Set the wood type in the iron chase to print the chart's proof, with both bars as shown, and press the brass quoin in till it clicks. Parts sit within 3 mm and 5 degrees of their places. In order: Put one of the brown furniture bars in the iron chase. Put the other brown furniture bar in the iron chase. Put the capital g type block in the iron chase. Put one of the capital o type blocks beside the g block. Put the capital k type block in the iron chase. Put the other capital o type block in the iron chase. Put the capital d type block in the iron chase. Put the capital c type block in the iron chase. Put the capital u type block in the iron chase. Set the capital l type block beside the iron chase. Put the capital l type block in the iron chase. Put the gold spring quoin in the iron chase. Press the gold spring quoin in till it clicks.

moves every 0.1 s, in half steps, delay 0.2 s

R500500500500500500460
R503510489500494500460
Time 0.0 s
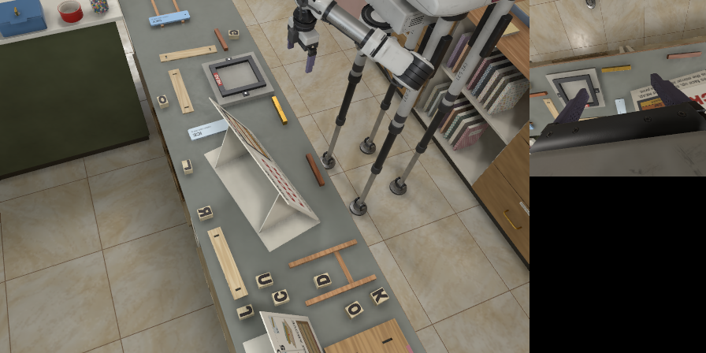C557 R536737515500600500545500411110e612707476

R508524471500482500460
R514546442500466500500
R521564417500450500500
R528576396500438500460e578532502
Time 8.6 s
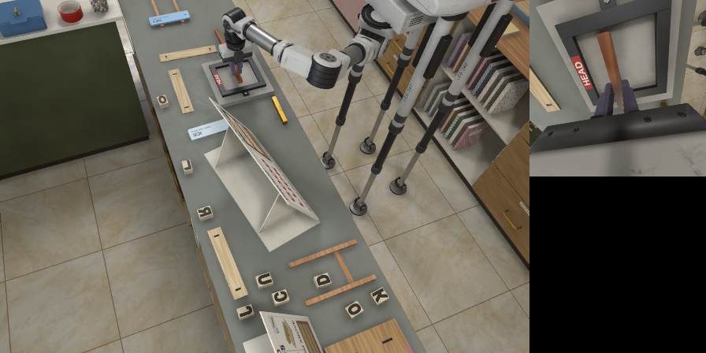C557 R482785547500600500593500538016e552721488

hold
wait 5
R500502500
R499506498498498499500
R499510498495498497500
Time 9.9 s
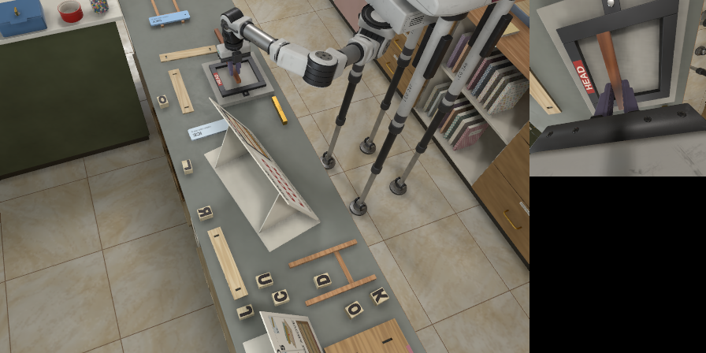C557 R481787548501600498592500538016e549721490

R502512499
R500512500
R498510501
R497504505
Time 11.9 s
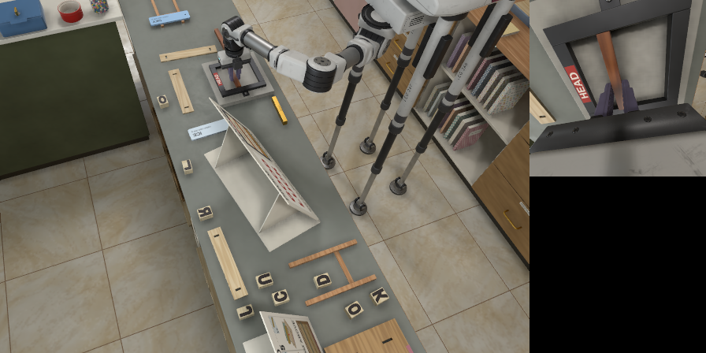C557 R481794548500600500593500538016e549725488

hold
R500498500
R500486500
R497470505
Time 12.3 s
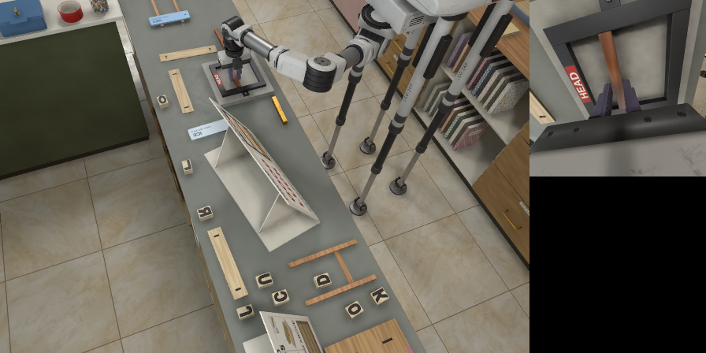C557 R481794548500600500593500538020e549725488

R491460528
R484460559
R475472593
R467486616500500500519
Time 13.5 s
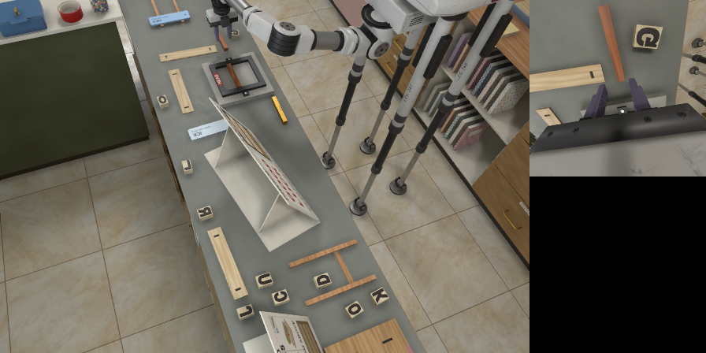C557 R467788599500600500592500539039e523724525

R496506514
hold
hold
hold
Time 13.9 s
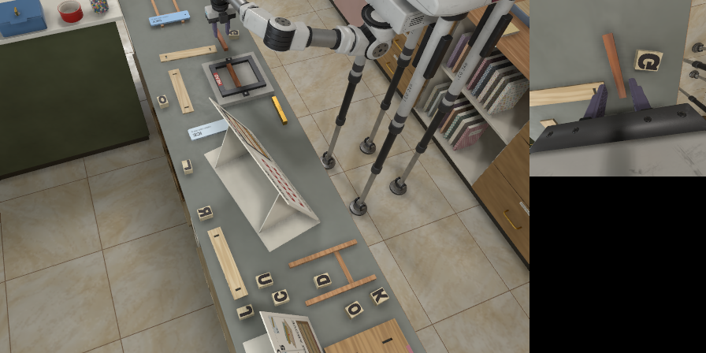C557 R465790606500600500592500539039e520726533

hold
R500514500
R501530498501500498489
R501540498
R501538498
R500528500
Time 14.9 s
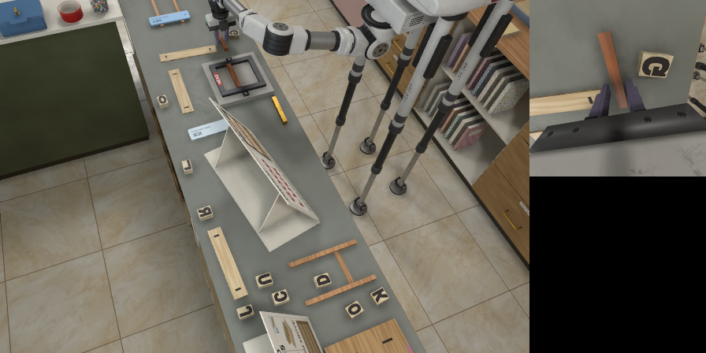C557 R465799605501600500592499539028e519731533

hold
R500500500500500500482
hold
hold
hold
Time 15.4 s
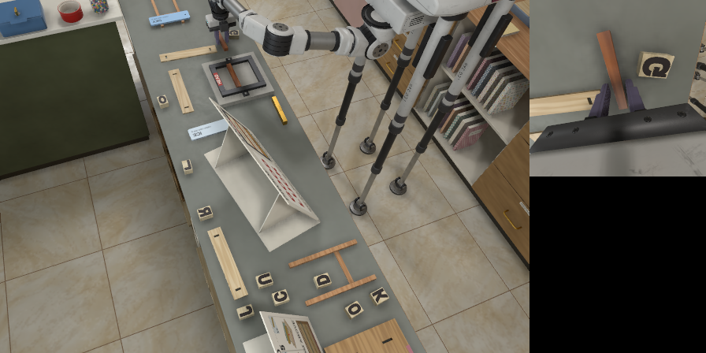C557 R465799605501600500592499539026e519731532

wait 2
R500490500
R501470498499500502500
R510448483
R525430457
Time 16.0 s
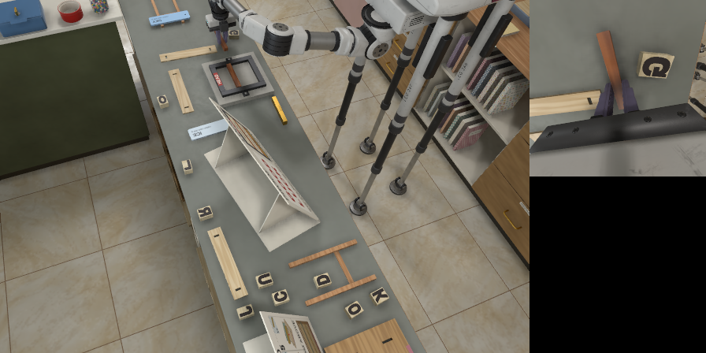C557 R465799605501600500592499539016e519731532

R543432425
R558448400
R567472387
R570490382
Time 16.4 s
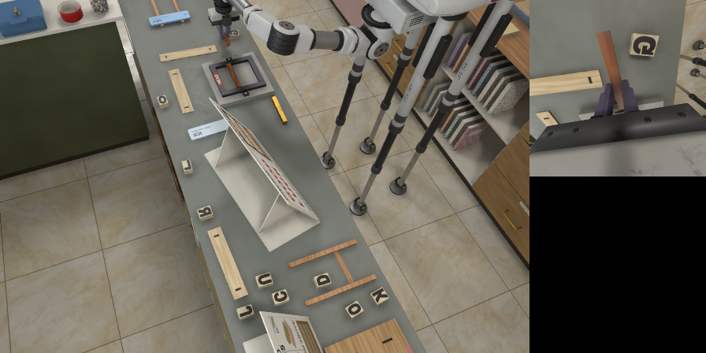C557 R470787598499600500592501539016e524723524

R570504382499502496500
R568516384
R561522397
R551524412
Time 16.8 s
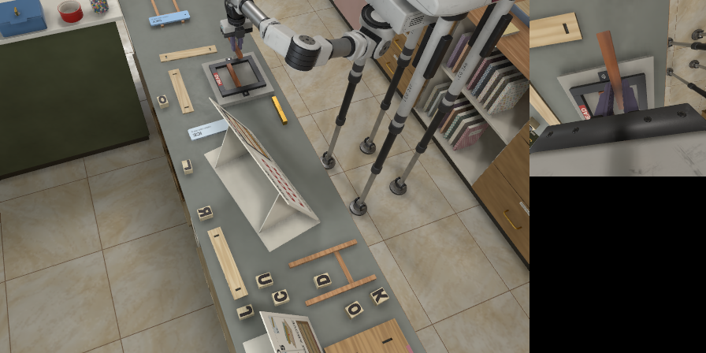C557 R483783574499600500592501538016e538719502

R538522437
R524516460
R511508480
hold
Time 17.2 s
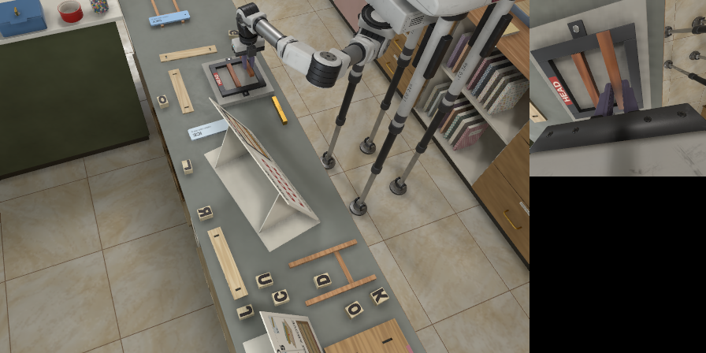C557 R494787556500600500592500538016e552720487

hold
R500500500
hold
hold
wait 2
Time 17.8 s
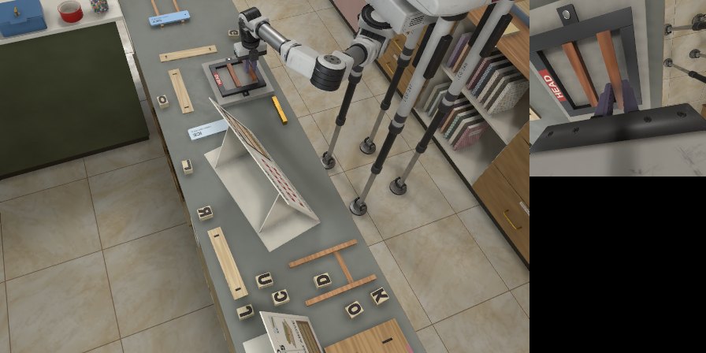C557 R495788554500600500593500538016e555721486

R500502500498500499500
R501504498491500498500
R501506498489500499500
R502508499
R500510500
R499508502
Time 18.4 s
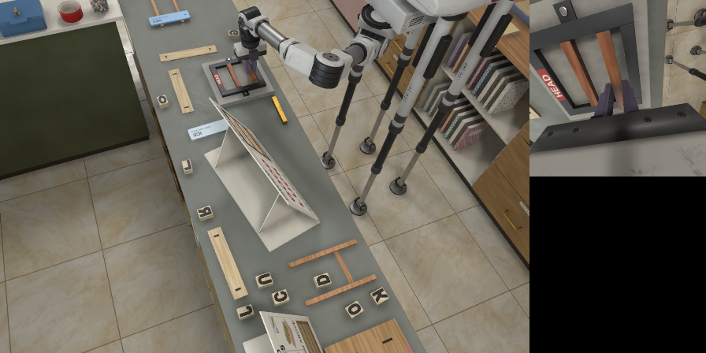C557 R495789553501600496592501538016e553719487

R497504505
R499506504504500501500
R500508500507500502500
R500510500509500504500
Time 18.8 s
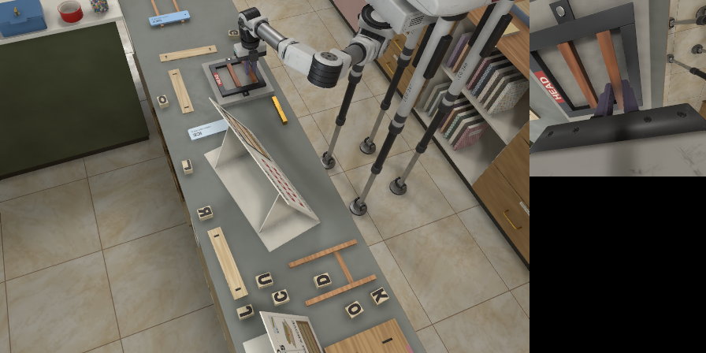C557 R495791554501600495593501538016e552720488

R500508500507500502500
R500510500
R500510500
R500508500
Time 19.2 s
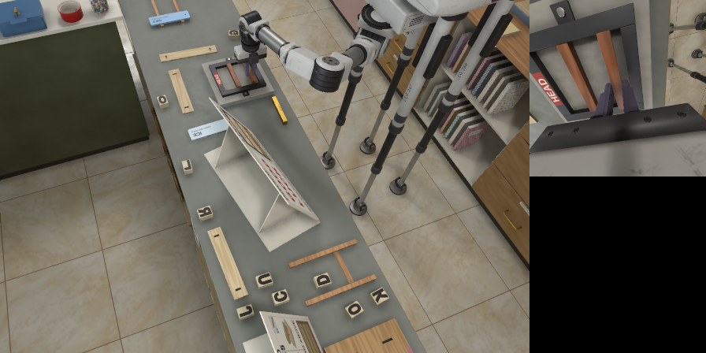C557 R495792554500600500592500538016e554722486

hold
hold
hold
R502500499500500500510
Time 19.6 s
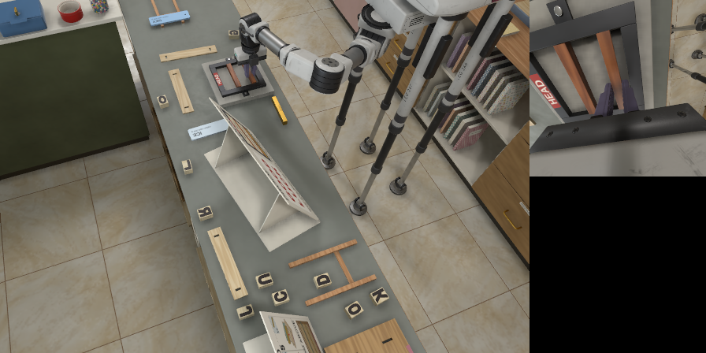C557 R495794554500600500593500538016e554723485

R502500499500500500504
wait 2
R502492501
R502478501
R495466512500502500500
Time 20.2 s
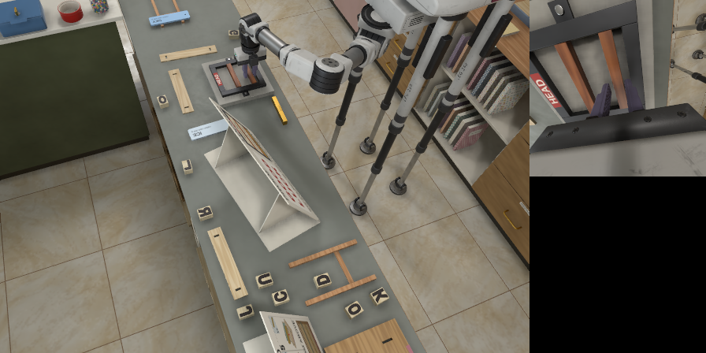C557 R495794554499600500592501538024e554723485

R489460534500506500500
R480464566500510500500
R471478594500514500500
R467492614500516500540
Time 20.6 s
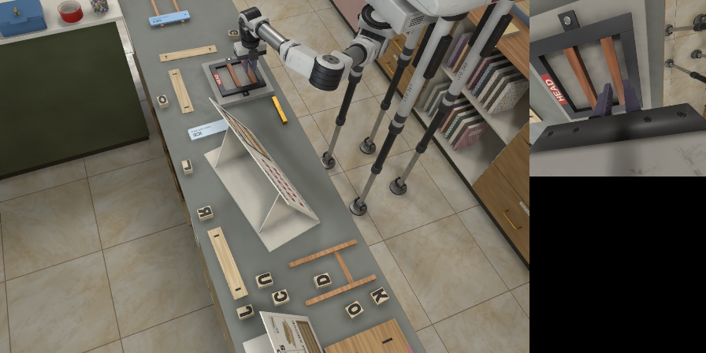C557 R494788557500600500593500536020e553721487

R465498621500516500540
R465498623500518500540
R465500623500518500534
R465506621500518500500
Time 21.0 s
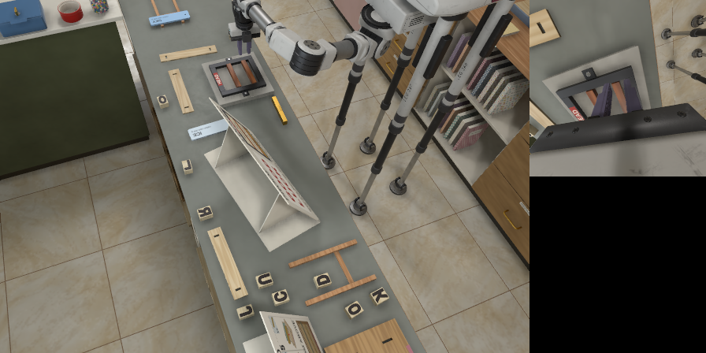C557 R488785578500600500596500527030e538720502

R465512615501516502500
R468516603502514501500
R473518585502512501500
R481516562501510502500
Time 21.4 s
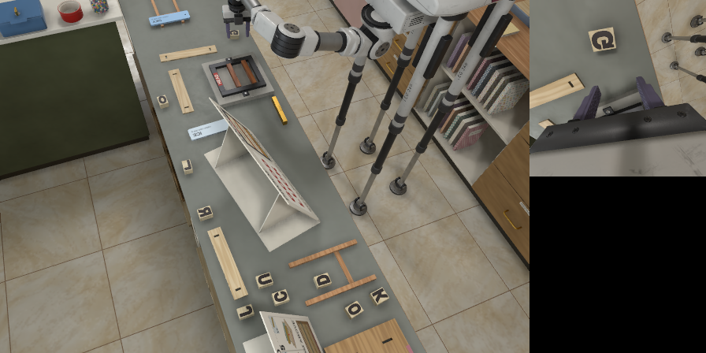C557 R481786602500600500599500514064e524722523

R488510537
R495506518500502500500
R497502505
hold
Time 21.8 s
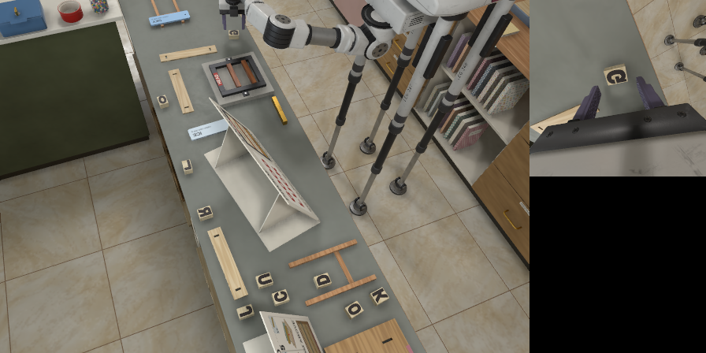C557 R477789616500600500600500508064e519725536

hold
hold
hold
R500512500
R500524500501500502489
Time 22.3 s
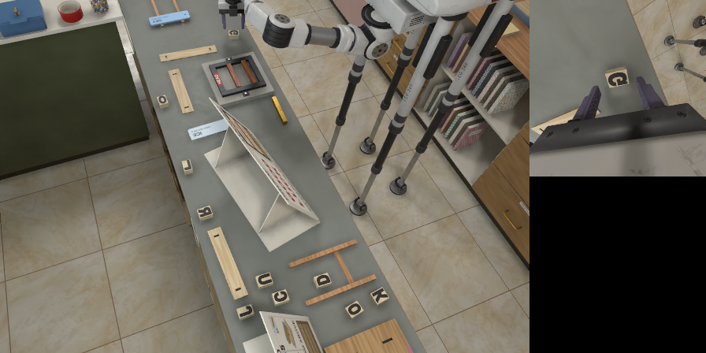C557 R477789617500600500600500508064e519726537

R499532502
R498530501500498500500
R500522500
R500514500
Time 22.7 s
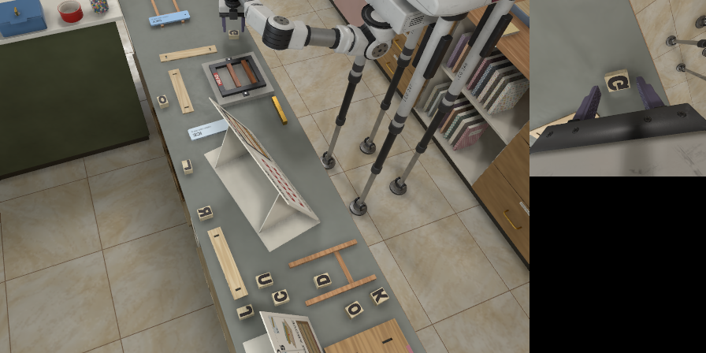C557 R477794617500600500600500508064e519727536

R501508502
hold
R500500500
hold
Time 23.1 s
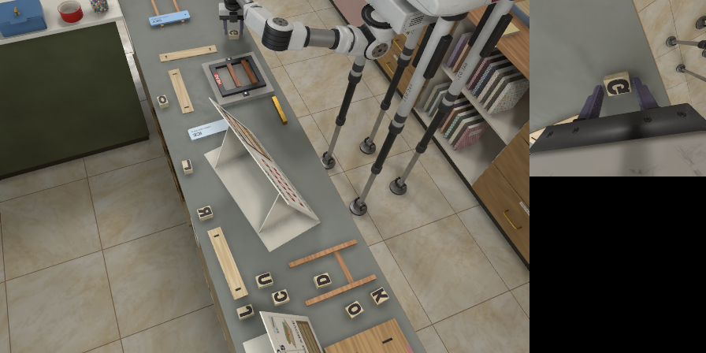C557 R477797617500600500600500508053e518729537

hold
hold
R500500500500500500483
hold
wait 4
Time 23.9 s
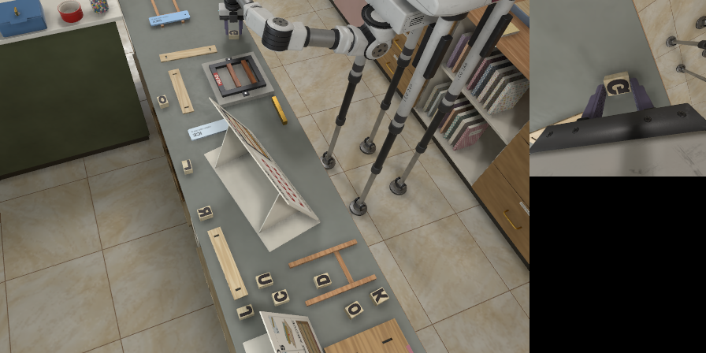C557 R477797617500600500600500508042e518729536

R500498500500500500494
R499482498
R498462492
R495438468500496500500
R492430436500490500500
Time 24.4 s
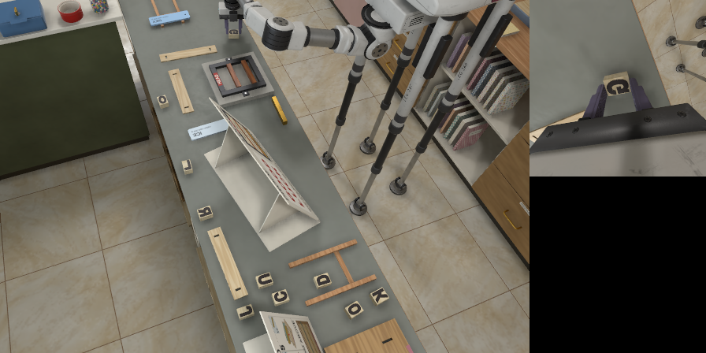C557 R476794617500600500600500508041e518729536

R486440402500484500500
R484460380500482500500
R481482370499480498500
R480494368499480498500
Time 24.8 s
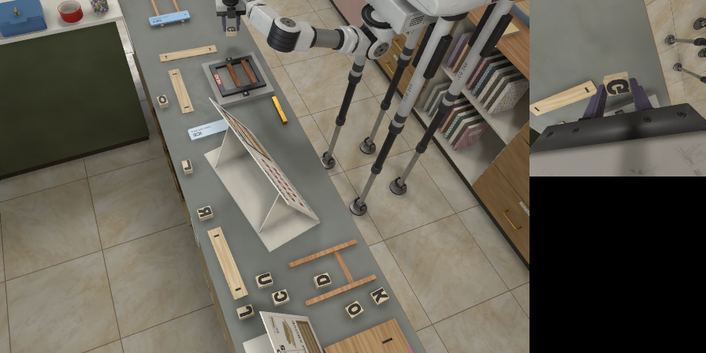C557 R474782602499600500599500516041e522722528

R481506372500480500500
R481512376500482500500
R484516394500484500500
R487516414498486501500
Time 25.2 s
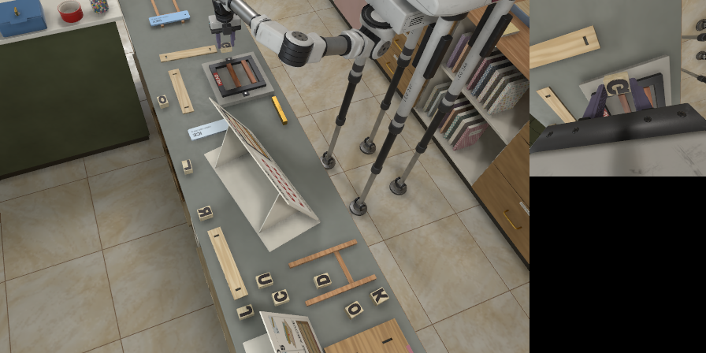C557 R471781576500600501596500530041e531721510

R492512444498492501500
R495506468500496500500
R496504487500498500500
R499502496
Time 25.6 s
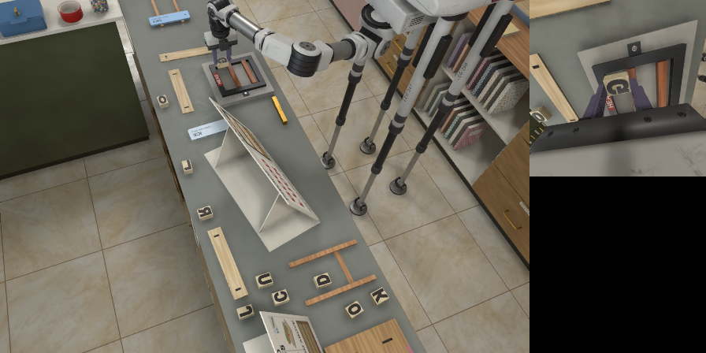C557 R468784560500600500593500537041e537722501

hold
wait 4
R500502500
R501504502
R502508501
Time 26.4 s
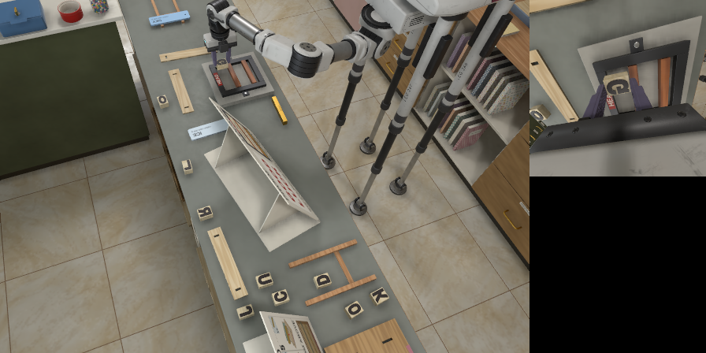C557 R468784559500600500593500538041e538723500

R502512501499500498500
R500514500
R500512500
R500510500
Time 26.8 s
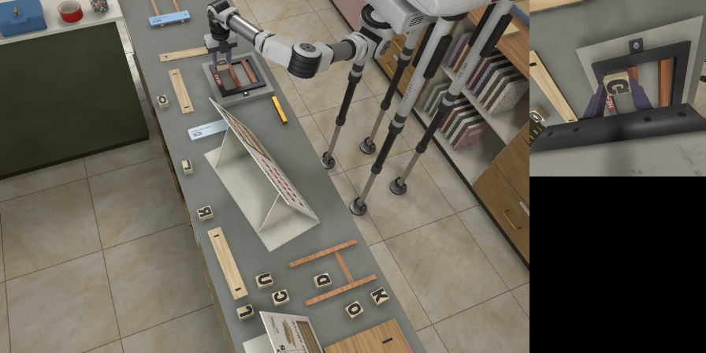C557 R469786559500600500593500538041e538723500

R500510500
R500512500
R499512502
R499512504
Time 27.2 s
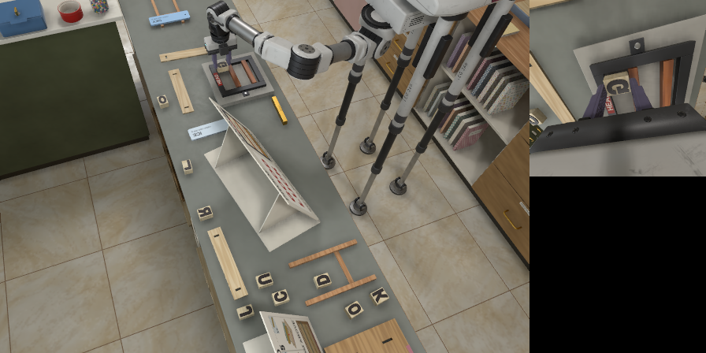C557 R468788559501600500593499538041e537725500

R497510505
R499508502
R500506500
hold
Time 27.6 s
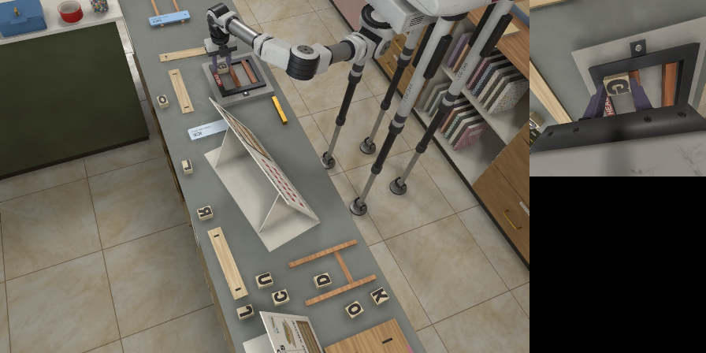C557 R468791560501600500593499538041e536726501

hold
hold
R500500500500500500510
R500500500500500500506
hold
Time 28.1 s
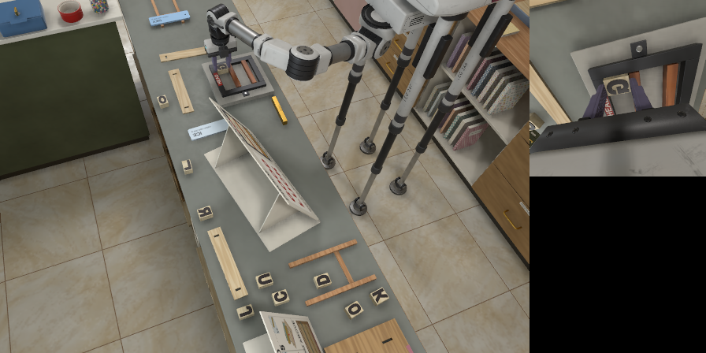C557 R468792560501600500593499538041e536726501

hold
hold
hold
R500492500
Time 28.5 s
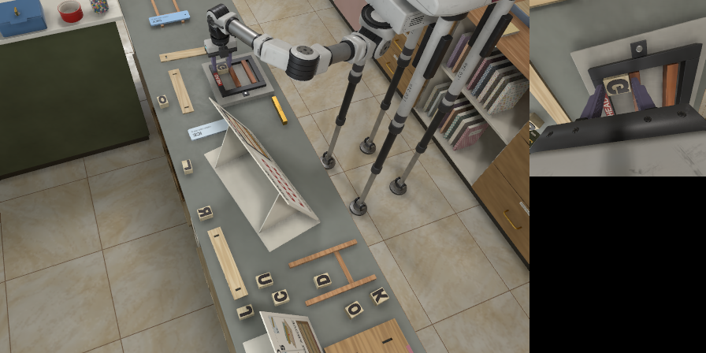C557 R468792560501600500593499538047e536726501

R500482500
R498468501499500502500
R500460500
R500462500500500500517
R500474500
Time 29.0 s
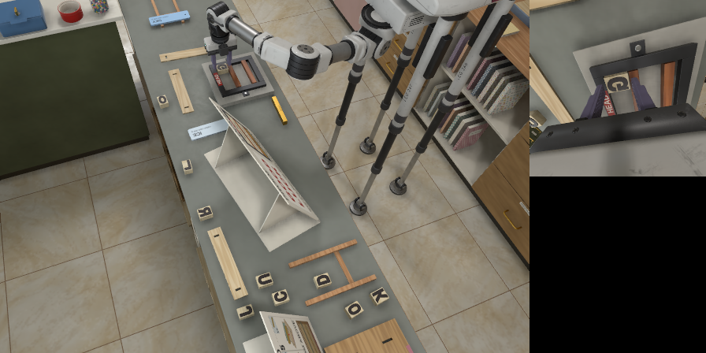C557 R468788560500600500593500538047e537724501

R500488500
hold
hold
hold
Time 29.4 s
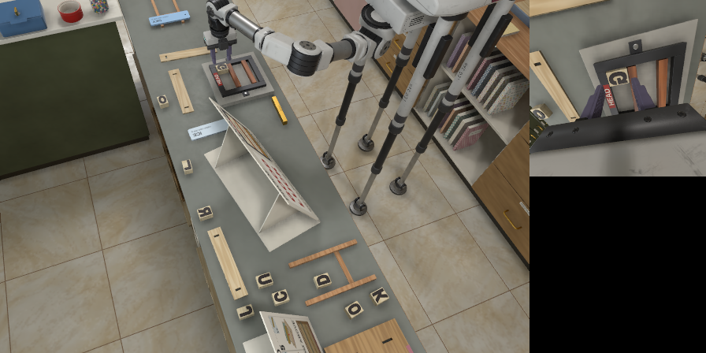C557 R468783560500600500593500538050e537722501

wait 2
B501498500
B506492500
B512482500
B518473500
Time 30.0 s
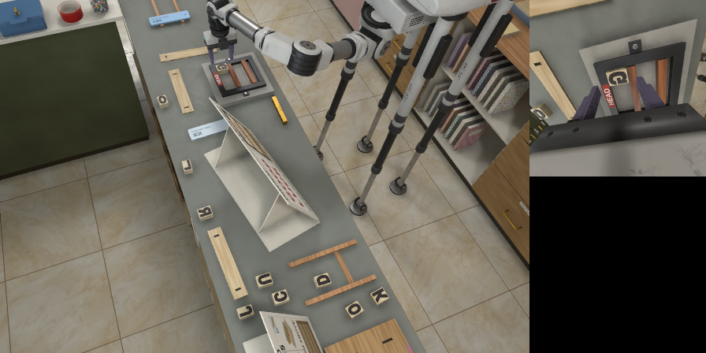C557 R468782560500600500593500538064e537722501

B522466500
B525463500
B526461500
B525463500
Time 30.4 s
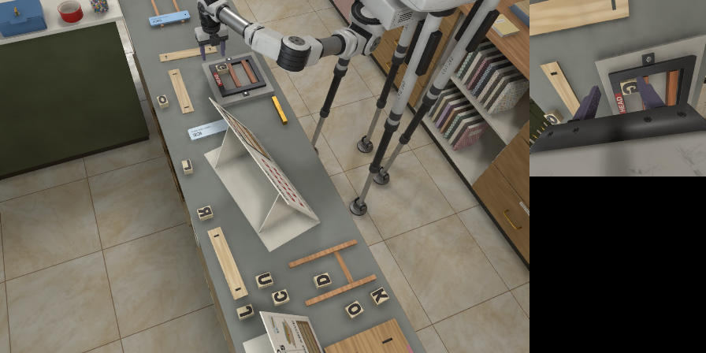C557 R458782566500600500593500538064e527722507

B522467501
B517475501
B511484500
B504493500
